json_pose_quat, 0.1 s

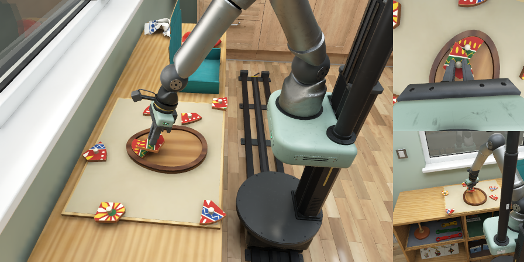R 529 221 84, 33 13 -93, 35 -93 0, 15. Base. Camera 334 895 739, 6 -74 -67, -100 -9 0
{"arm": {"position": [0.529, 0.221, 0.084], "rotation": [0.034, -0.967, -0.177, -0.179], "gripper": 0.015}, "base": [0.000, 0.000, 0.000]}

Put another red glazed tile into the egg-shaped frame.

{"arm": {"position": [0.545, 0.174, 0.081], "rotation": [0.024, -0.975, -0.126, -0.181], "gripper": 0.000}}
